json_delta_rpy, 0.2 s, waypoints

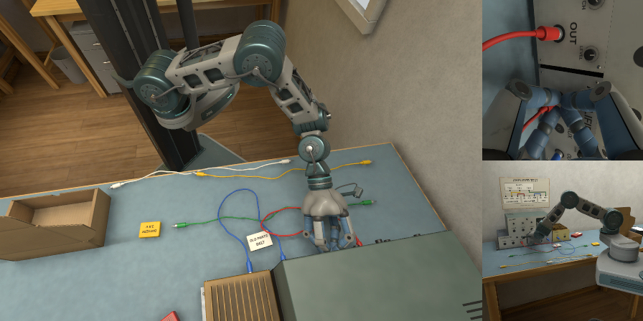R 718 -165 63, 64 -59 -49, -23 -75 62, 5, tips 0 -16 154, 9 0 152, 0 8 151, -16 0 155. Base. Camera 606 -381 664, -33 41 -85, 79 61 -1

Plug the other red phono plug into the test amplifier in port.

{"arm": {"position": {"x": 7.4, "y": -7.3, "z": -0.8}, "rotation": {"roll": 0.0, "pitch": -0.1, "yaw": 0.0}, "grip": 0.00, "thumb": {"thumb_x": 0.0, "thumb_y": 22.6, "thumb_z": -14.1}, "index": {"index_x": -26.8, "index_y": 0.0, "index_z": -20.9}, "middle": {"middle_x": 0.0, "middle_y": -25.6, "middle_z": -20.8}, "ring": {"ring_x": 34.5, "ring_y": 0.0, "ring_z": -25.6}}}
